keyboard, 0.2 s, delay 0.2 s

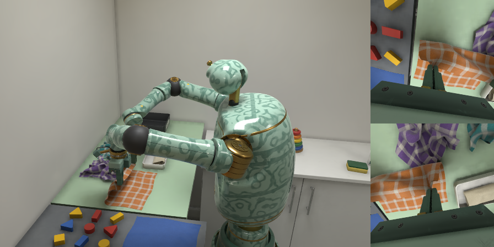R -211 771 1316, 0 100 0, 15 0 99, 2. L -242 769 1139, 0 100 0, 14 0 99, 2. Base. Camera 857, 1 40 91, 100 -3 0

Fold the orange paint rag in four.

R> d17 f9 s2 x2 L> d17 f10 s3 x2
